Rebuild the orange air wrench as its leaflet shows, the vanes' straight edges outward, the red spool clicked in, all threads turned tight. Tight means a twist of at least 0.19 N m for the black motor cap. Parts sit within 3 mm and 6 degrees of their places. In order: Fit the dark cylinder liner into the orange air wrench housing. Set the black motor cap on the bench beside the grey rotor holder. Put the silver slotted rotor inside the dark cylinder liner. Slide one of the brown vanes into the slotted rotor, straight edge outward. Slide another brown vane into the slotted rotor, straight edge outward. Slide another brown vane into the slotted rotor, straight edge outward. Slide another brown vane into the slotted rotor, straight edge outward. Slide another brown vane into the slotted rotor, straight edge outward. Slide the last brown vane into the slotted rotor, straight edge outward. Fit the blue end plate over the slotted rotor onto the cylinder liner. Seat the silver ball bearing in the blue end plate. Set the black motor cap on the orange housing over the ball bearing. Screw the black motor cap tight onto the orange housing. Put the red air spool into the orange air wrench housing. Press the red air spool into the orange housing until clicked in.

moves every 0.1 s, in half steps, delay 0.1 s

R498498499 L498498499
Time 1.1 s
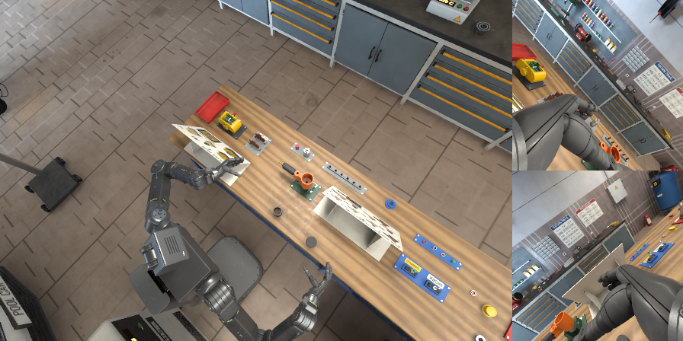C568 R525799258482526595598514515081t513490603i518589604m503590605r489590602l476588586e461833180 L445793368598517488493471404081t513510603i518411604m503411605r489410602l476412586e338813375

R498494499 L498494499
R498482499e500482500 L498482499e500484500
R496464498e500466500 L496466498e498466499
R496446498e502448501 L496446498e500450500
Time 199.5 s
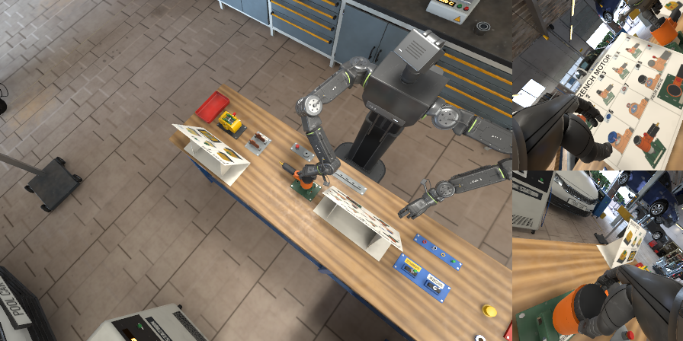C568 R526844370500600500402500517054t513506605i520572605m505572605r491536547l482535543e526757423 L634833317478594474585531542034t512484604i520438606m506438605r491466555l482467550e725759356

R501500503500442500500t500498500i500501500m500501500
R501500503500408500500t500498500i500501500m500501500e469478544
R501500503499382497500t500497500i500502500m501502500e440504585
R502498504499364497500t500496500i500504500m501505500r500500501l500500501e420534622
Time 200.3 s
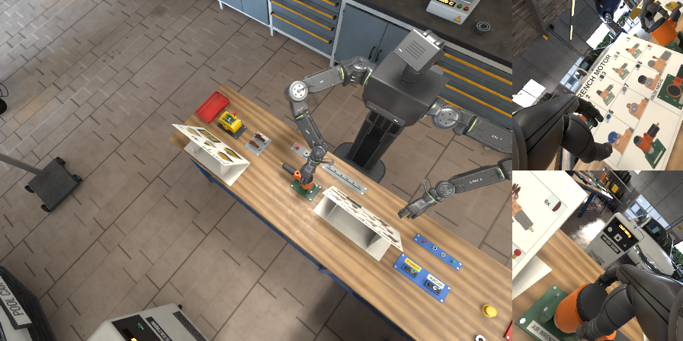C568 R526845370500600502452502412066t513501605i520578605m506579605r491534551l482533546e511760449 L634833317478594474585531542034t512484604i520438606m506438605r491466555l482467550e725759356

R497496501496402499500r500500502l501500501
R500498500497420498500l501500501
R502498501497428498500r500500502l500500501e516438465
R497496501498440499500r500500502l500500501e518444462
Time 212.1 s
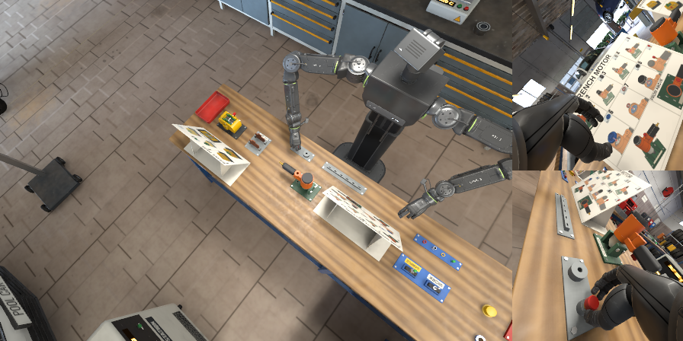C568 R517876433500600500509500400022t513522604i520557605m505556605r492534556l482533550e513773500 L634833317478594474585531542034t512484604i520438606m506438605r491466555l482467550e725760355

Ri500496500m500495500
Rt500504500i500496500
Rt500499500i500496500m501500500
Rt500502500i500499500m500499500
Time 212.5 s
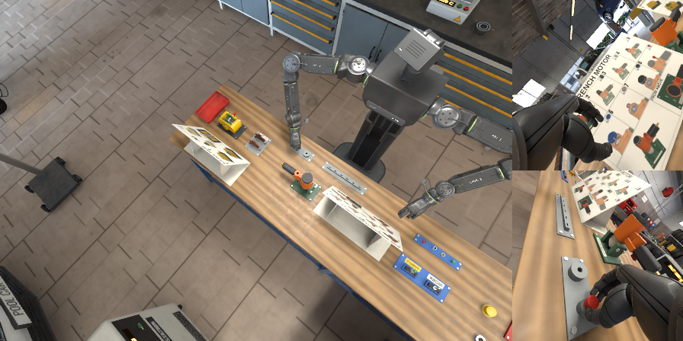C568 R517876433500600500509500400018t513523605i520554605m505553606r492534556l482533550e513773500 L634833317478594474585531542034t512484604i520438606m506438605r491466555l482467550e725760355

Rt501508498i500498499m500496498r500500498l500500499
Rt501511497i499498499m500495498l500500498
Ri499497499r500500497l501500498
R502496501t500510498i499495499m500495499l501500498
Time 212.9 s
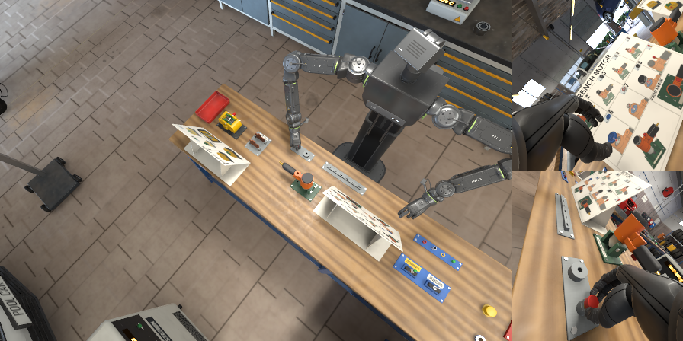C568 R517876433500600500509500400016t513525604i520554605m505552605r492534554l482533549e513773500 L634833317478594474585531542034t512484604i520438606m506438605r491466555l482467550e725760355

R502488501m500494498r500500498l501500498
R503480502r500500498l500500498
R503472502t501510497r500500498l500500498
R502470501500502500500t501511497r500500498l500500498
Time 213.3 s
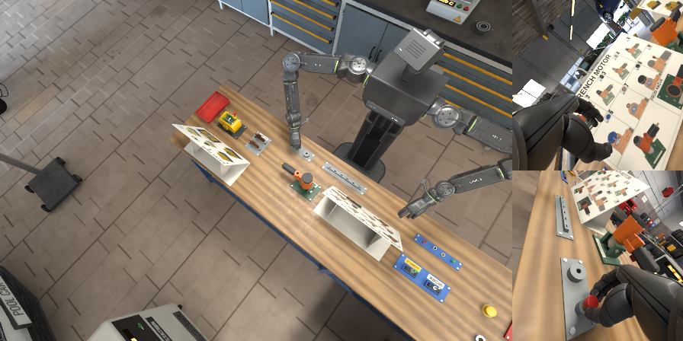C568 R517874433500600500509500400016t513524605i520554605m506552605r492533551l482533546e513771500 L634833317478594474585531542034t512484604i520438606m506438605r491466555l482467550e725760355

R500466500500504500500r500500498
R500464493500508500500i499494499m499494498r500500498l500500498e509488520
R501454477500516500500i499494498r500501498e515504531
R502444461501526498500t500512497l500501498e517514533
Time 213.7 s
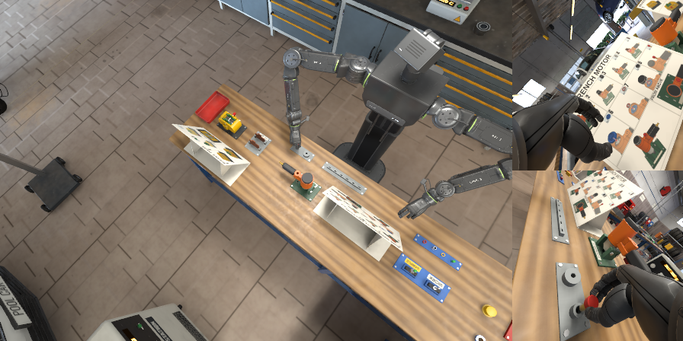C568 R517869432500600500506500400016t513525605i520554606m505552605r492533549l482533545e514768502 L634833317478594474585531542034t512484604i520438606m506438605r491466555l482467550e725759355

R499434442500536500500e511516519
R495428427500544500500t500512496r500501499e500510500
R494426417497546501500l500501499
R493428412497548501500t501513496m500494497
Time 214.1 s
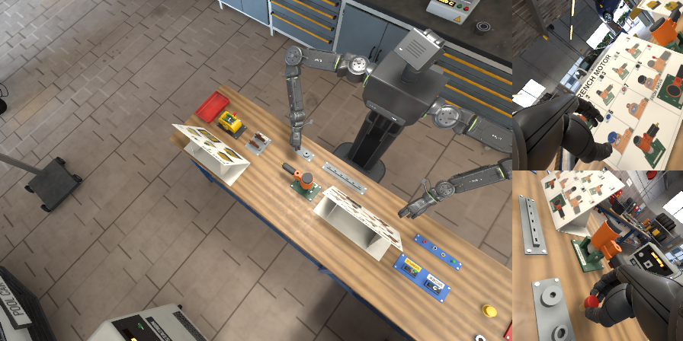C568 R516857420500600501482501402015t513525604i520553605m505552606r492535548l482534543e515770504 L634833317478594474585531542034t512484604i520438606m506438605r491466555l482467550e725760355

R495432409497548501500i499494498r499501499
R495434409499548502500
R494438406499548502500
R496440404500546500500
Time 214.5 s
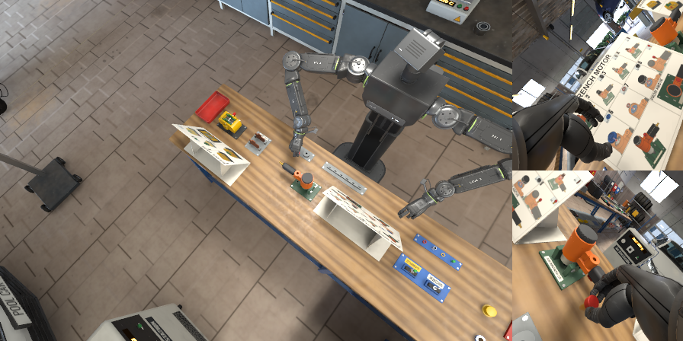C568 R515846405500600500457500410015t513525604i519553605m505551605r491536547l482535542e511771494 L634833317478594474585531542034t512484604i520438606m506438605r491466555l482467550e725759355

R495444401500546500500
R496452400500546500500
R497468402499546502500e489500381
R497486410499542502500e496496381
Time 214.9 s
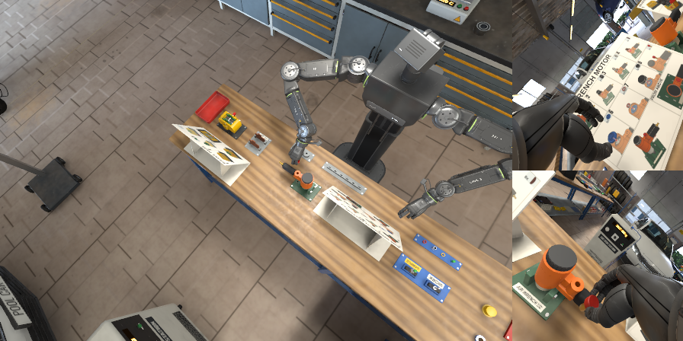C568 R514838389501600500434501424015t513525604i519553605m505551605r491536547l482535542e508772477 L634833317478594474585531542034t512484604i520438606m506438605r491466555l482467550e725759355

R498508437499532502500
R500524464499522502500
R500522488
R500514500
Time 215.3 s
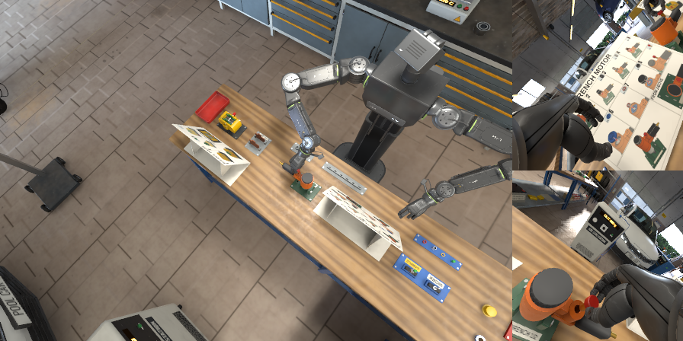C568 R513841380500600500424500436015t513525604i519553605m505551605r491536547l482535542e509773465 L634833317478594474585531542034t512484604i520438606m506438605r491466555l482467550e725759356

hold
hold
hold
hold
R501506503
